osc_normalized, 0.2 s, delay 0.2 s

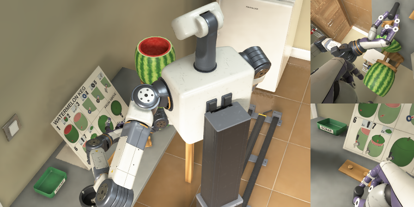R 283 227 52, -29 31 -91, 72 69 0, 7, tips 15 31 124, 15 62 125, 7 43 71, -10 40 63, -21 39 57. L 296 279 273, 95 -31 -1, 27 84 47, 32, tips 15 -14 124, 15 -79 125, 6 -44 74, -10 -41 65, -22 -39 60. Base. Camera -912 582 1593, 66 -27 -70, -42 -91 -5

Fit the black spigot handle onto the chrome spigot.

[-0.001, -0.002, 0.142, 0.000, 0.000, 0.000, 1.00, 0.000, 0.006, -0.002, 0.006, -0.006, 0.000, 0.001, 0.001, -0.017, 0.000, 0.000, -0.008, -0.005, 0.000, -0.006, 0.000, 0.000, 0.000, 0.000, 0.000, 0.000, 0.33, 0.000, 0.000, 0.000, 0.000, 0.000, 0.000, 0.000, 0.000, 0.000, 0.000, 0.000, 0.000, 0.000, 0.000, 0.000, 0.000, 0.000, 0.000]
